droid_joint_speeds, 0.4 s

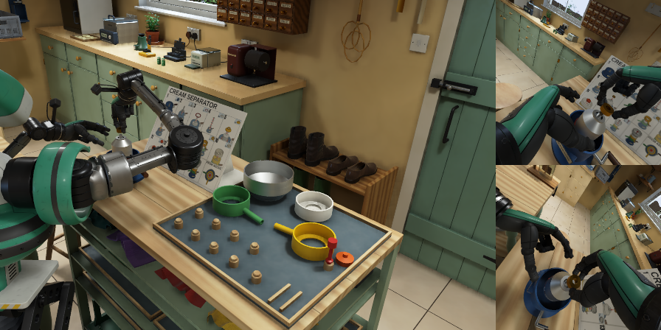R joints 105 60 -72 102 88 -75 14, 560 -207 188, -1 0 -100, 87 49 -1, 23, tips 14 26 124, 23 65 125, 6 62 125, -10 43 56, -22 42 51. L joints 52 9 -41 107 27 -61 85, 552 -142 153, 8 -89 -45, -100 -9 0, 90, tips 15 5 124, 24 -100 125, 6 -100 125, -10 -40 66, -22 -39 60. Torso joints 193. Base. Camera -787 -567 738, 89 -6 -45, -4 -100 5

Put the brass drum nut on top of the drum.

[-0.04, 0.02, -0.01, 0.02, 0.00, 0.06, 0.01, 0.92, 0.001, 0.015, -0.005, 0.000, -0.008, -0.002, 0.000, -0.006, -0.002, 0.000, 0.000, 0.000, 0.000, 0.000, 0.000, 0.05, 0.01, -0.13, -0.08, -0.05, 0.10, 0.11, 0.07, 0.000, 0.000, 0.000, 0.000, 0.000, 0.000, 0.000, 0.000, 0.000, 0.000, 0.000, 0.000, 0.000, 0.000, 0.000, 0.001, 0.000, 0.000, 0.000]
